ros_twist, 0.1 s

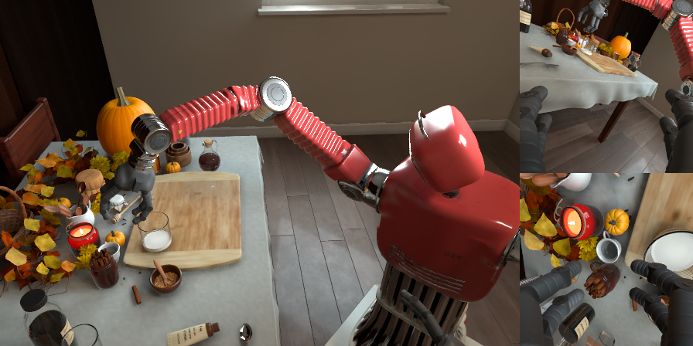R 662 -611 159, 39 -24 -89, -77 46 -45, 54, tips 18 -35 147, 18 35 147, -18 35 147, -18 -35 147. L 465 38 89, 0 -100 -7, -92 -3 39, 126, tips 18 74 147, 18 -74 147, -18 -74 147, -18 74 147. Camera 993 154 805, -61 -55 -57, -67 75 0

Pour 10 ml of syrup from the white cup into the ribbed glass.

right_twist: {linear: {x: -0.006, y: -0.005, z: -0.041}, angular: {x: 0.00, y: 0.00, z: 0.00}}
right_gripper: {position: 0.054}
right_thumb: {thumb_x: 0.000, thumb_y: 0.000, thumb_z: 0.000}
right_index: {index_x: 0.000, index_y: 0.000, index_z: 0.000}
right_middle: {middle_x: 0.000, middle_y: 0.000, middle_z: 0.000}
right_ring: {ring_x: 0.000, ring_y: 0.000, ring_z: 0.000}
left_twist: {linear: {x: -0.003, y: -0.002, z: -0.038}, angular: {x: 0.00, y: 0.00, z: 0.00}}
left_gripper: {position: 0.126}
left_thumb: {thumb_x: 0.000, thumb_y: 0.000, thumb_z: 0.000}
left_index: {index_x: 0.000, index_y: 0.000, index_z: 0.000}
left_middle: {middle_x: 0.000, middle_y: 0.000, middle_z: 0.000}
left_ring: {ring_x: 0.000, ring_y: 0.000, ring_z: 0.000}
